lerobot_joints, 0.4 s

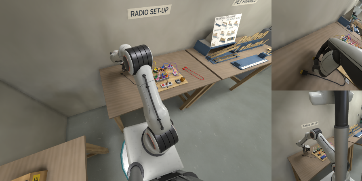R joints -12 40 85 148 -56 -53, 775 38 35, 15 9 -99, 41 -91 -2, 2, tips 25 50 154, 25 83 157, 9 64 91, -14 60 81, -31 58 73. Torso joints 508. Base. Camera 13 139 715, 57 -15 -81, -25 -97 0
{"j1.pos": -12.1, "j2.pos": 39.8, "j3.pos": 85.1, "j4.pos": 147.8, "j5.pos": -56.2, "j6.pos": -53.4, "grip.pos": 1, "thumb_x.pos": 25.4, "thumb_y.pos": 50.0, "thumb_z.pos": 154.1, "index_x.pos": 25.4, "index_y.pos": 82.9, "index_z.pos": 156.8, "middle_x.pos": 9.2, "middle_y.pos": 63.5, "middle_z.pos": 90.8, "ring_x.pos": -13.9, "ring_y.pos": 59.7, "ring_z.pos": 81.0, "little_x.pos": -30.7, "little_y.pos": 58.4, "little_z.pos": 73.1, "t1.pos": 507.8, "forward.pos": 0.0, "left.pos": 0.0, "turn_left.pos": 0.0}

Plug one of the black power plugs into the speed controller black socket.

{"j1.pos": -11.1, "j2.pos": 40.8, "j3.pos": 88.2, "j4.pos": 141.9, "j5.pos": -51.6, "j6.pos": -51.6, "grip.pos": 0, "thumb_x.pos": 25.4, "thumb_y.pos": 56.0, "thumb_z.pos": 151.1, "index_x.pos": 26.6, "index_y.pos": 77.3, "index_z.pos": 153.8, "middle_x.pos": 9.2, "middle_y.pos": 63.5, "middle_z.pos": 89.8, "ring_x.pos": -14.9, "ring_y.pos": 60.6, "ring_z.pos": 80.0, "little_x.pos": -30.7, "little_y.pos": 59.4, "little_z.pos": 73.1, "t1.pos": 507.9, "forward.pos": 0.0, "left.pos": 0.0, "turn_left.pos": 0.0}
